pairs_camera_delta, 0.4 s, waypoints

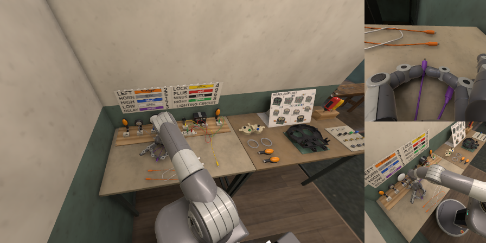R -180 266 968, -24 94 -24, -97 -25 1, 4, tips 0 -17 159, 30 112 167, 0 10 160, -30 117 163. Base. Camera 889, 0 -70 -71

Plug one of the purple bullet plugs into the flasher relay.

position x=+0 y=-23 z=-23 rotation rx=+0.3 ry=-0.4 rz=-0.5 grip=-4 thumb thumb_x=+0 thumb_y=+11 thumb_z=-6 index index_x=+0 index_y=-13 index_z=+8 middle middle_x=+0 middle_y=-15 middle_z=-9 ring ring_x=+0 ring_y=-13 ring_z=+8 | base forward=+0 left=+0 turn_left=+0.0
